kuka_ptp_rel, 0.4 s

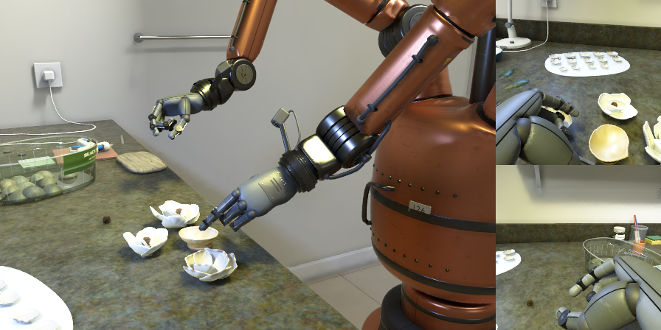R joints 14 44 -2 109 -24 -38 47, 616 -199 132, 48 59 -64, 84 -52 15, 9, tips 13 24 103, 14 53 103, 5 37 62, -9 34 54. L joints 17 60 19 105 5 -38 18, 609 63 59, 38 -66 -65, -85 -52 4, 48, tips 12 2 105, 13 -81 105, 5 -37 62, -8 -34 55. Torso joints 229. Camera 864 659 328, -43 -86 -28, -89 45 0

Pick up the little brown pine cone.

R: PTP_REL {A1 -13.06, A2 14.59, A3 -8.52, A4 -20.36, A5 24.72, A6 13.58, A7 -6.29}
R: GRIP(18.1)
R: SET_thumb({thumb_x -1.8, thumb_y -19.3, thumb_z 5.6})
R: SET_index({index_x -2.5, index_y 19.3, index_z 6.4})
R: SET_middle({middle_x 0.0, middle_y 0.2, middle_z 2.7})
R: SET_ring({ring_x 0.0, ring_y 0.0, ring_z 2.0})
L: GRIP(48.1)
